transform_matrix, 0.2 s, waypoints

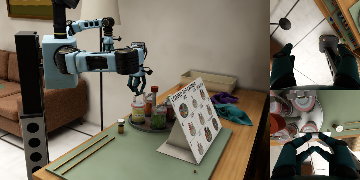R 418 -140 207, 0 -1 -100, -82 -57 1, 16, tips 18 -16 130, 19 16 131, -19 5 127, -19 -6 127. L 363 325 309, 0 0 -100, 0 -100 0, 112, tips 19 66 131, 19 -66 131, -19 -66 131, -19 66 131. Base. Camera 18 -1311 611, 30 90 -31, 95 -31 3
right matrix: 0.567 -0.824 -0.003 0.418 -0.824 -0.567 -0.012 -0.140 0.008 0.009 -1.000 0.207; gripper: 0.016; thumb: 0.018 -0.016 0.130; index: 0.019 0.016 0.131; middle: -0.019 0.005 0.127; ring: -0.019 -0.006 0.127
left matrix: 1.000 0.000 -0.002 0.363 0.000 -1.000 0.000 0.325 -0.002 0.000 -1.000 0.309; gripper: 0.112; thumb: 0.019 0.066 0.131; index: 0.019 -0.066 0.131; middle: -0.019 -0.066 0.131; ring: -0.019 0.066 0.131
base: 0.000 0.000 0.000

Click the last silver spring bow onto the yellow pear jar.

right matrix: 0.642 -0.767 0.001 0.423 -0.767 -0.642 -0.004 -0.110 0.004 0.002 -1.000 0.187; gripper: 0.002; thumb: 0.018 0.000 0.124; index: 0.019 -0.008 0.120; middle: -0.019 -0.007 0.120; ring: -0.019 0.007 0.121
left matrix: 1.000 -0.001 -0.002 0.363 -0.001 -1.000 -0.001 0.324 -0.002 0.001 -1.000 0.310
base: 0.000 0.000 0.001
